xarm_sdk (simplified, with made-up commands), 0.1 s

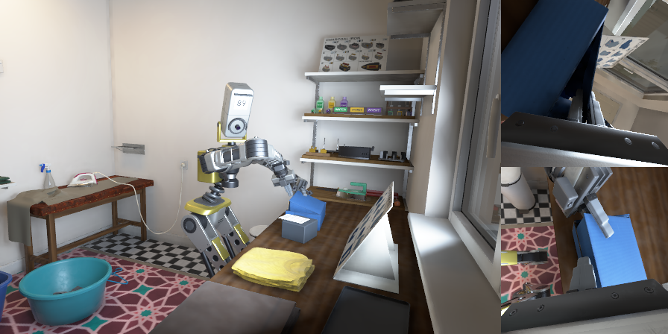R 352 61 127, 25 45 -86, 95 8 31, 0. L 407 122 107, 50 -85 -16, 31 0 95, 9. Base. Camera 826 -1464 507, -41 90 -16, 91 42 3
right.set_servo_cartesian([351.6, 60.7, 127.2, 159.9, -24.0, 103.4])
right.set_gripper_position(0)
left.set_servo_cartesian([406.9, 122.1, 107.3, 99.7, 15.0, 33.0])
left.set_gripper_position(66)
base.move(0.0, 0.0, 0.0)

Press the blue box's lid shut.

right.set_servo_cartesian([360.7, 61.9, 147.6, 159.8, -24.0, 103.4])
left.set_servo_cartesian([406.1, 122.1, 105.0, 99.8, 15.3, 32.8])
left.set_gripper_position(3)
